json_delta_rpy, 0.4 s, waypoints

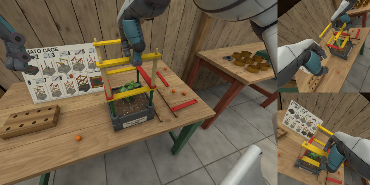R 519 -189 341, 2 3 -100, 97 -23 1, 11, tips 24 35 133, 27 77 135, 9 56 79. L 519 77 395, 0 0 -100, -71 70 0, 36, tips 21 -30 153, 34 -86 154, 9 -86 155. Base. Head -32 43. Camera 247 -44 495, 62 -39 -68, -53 -85 0

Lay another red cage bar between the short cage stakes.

{"right": {"position": {"x": 0.0, "y": 0.0, "z": -0.1}, "grip": 0.21, "thumb": {"thumb_x": 0.0, "thumb_y": -8.7, "thumb_z": 0.0}, "index": {"index_x": -1.8, "index_y": 11.8, "index_z": 0.0}, "middle": {"middle_x": 0.0, "middle_y": -2.3, "middle_z": 10.9}}, "left": {"position": {"x": 0.1, "y": -0.3, "z": 0.0}, "thumb": {"thumb_x": -0.1, "thumb_y": -0.5, "thumb_z": 0.0}}, "head": {"pan": 0.1, "tilt": 0.0}}
